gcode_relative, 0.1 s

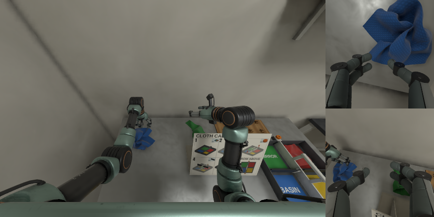R 502 -177 1151, 68 27 -69, 32 -95 -6, 41, tips 0 -30 146, 12 29 147, -12 29 147. L 566 135 901, -7 -8 -99, -16 99 -7, 31, tips 0 25 145, 12 -24 146, -12 -24 147. Base. Head 0 49. Camera 132 0 1595, 66 0 -75, 0 -100 0

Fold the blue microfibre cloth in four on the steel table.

T1 G91 G1 X0.0 Y0.0 Z0.0 A0.0 B0.0 C0.0 S41.6
T2 G91 G1 X1.1 Y-0.6 Z-3.0 A0.4 B-1.3 C-3.4 S31.6
